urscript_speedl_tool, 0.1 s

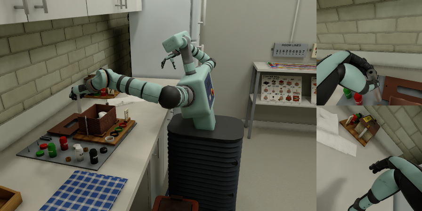R 75 447 1845, 0 100 0, -95 0 30, 81, tips 13 -10 103, 18 89 104, 3 90 105. L -376 396 1077, -33 74 59, 92 11 38, 9, tips 13 -28 104, 20 -49 105, 6 -50 105. Base. Camera 640, 0 38 93, 100 1 0

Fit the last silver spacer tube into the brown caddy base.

speedl(in_tool([0.000, 0.000, 0.000, 0.00, 0.00, 0.00]), a=5) # right
rq_move(0) # right
set_thumb([0.000, 0.000, 0.000]) # right
set_index([0.000, 0.000, 0.000]) # right
set_middle([0.000, 0.000, 0.000]) # right
speedl(in_tool([-0.013, 0.062, 0.024, -0.10, 0.01, 0.10]), a=5) # left
rq_move(255) # left
set_thumb([0.000, 0.000, 0.000]) # left
set_index([0.000, 0.000, 0.000]) # left
set_middle([0.000, 0.000, 0.000]) # left
set_base([0.000, 0.000, 0.00])
